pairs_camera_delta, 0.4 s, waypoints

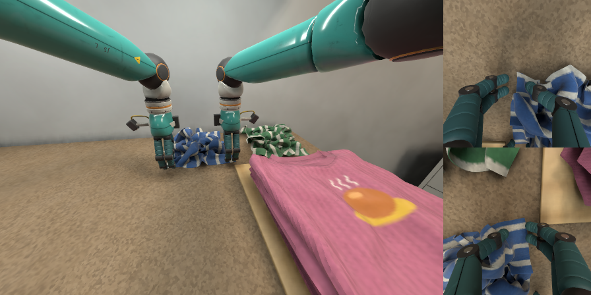R 25 20 481, 1 88 48, 15 47 -87, 27, tips 0 -23 145, 12 21 146, -12 22 146. L -154 38 441, 0 88 48, -14 -48 87, 26, tips 0 22 145, 12 -21 147, -12 -21 146. Base. Head -9 29. Camera 1073, 0 -88 -48

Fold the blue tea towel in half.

R: position x=-1 y=+1 z=+4 rotation rx=+0.2 ry=+0.0 rz=+0.0 grip=-1 thumb thumb_x=+0 thumb_y=+0 thumb_z=+0 index index_x=+0 index_y=+0 index_z=+0 middle middle_x=+0 middle_y=+0 middle_z=+0 | L: position x=+0 y=+3 z=-1 grip=+1 thumb thumb_x=+0 thumb_y=+0 thumb_z=+0 index index_x=+0 index_y=+0 index_z=+0 middle middle_x=+0 middle_y=+0 middle_z=+0 | base forward=+0 left=+0 turn_left=+0.0
